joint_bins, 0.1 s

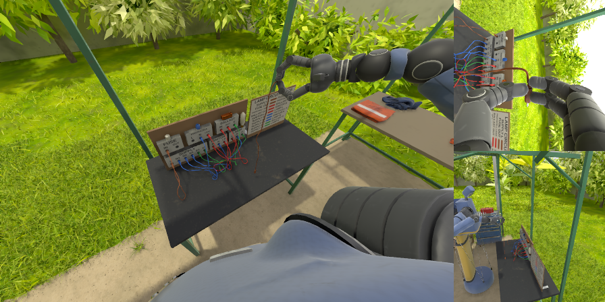R joints 123 111 -98 138 -43 13 110, 571 -439 667, 75 56 -35, 43 -2 90, 1, tips 0 -14 159, 15 8 160, -15 12 160. Torso joints 927. Base. Head -23 49. Camera 123 -41 920, 60 -26 -75, -40 -92 -1

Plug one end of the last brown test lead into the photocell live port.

122 122 125 129 128 127 117 0 128 128 128 128 128 128 128 128 128 127 128 128 128 128 128
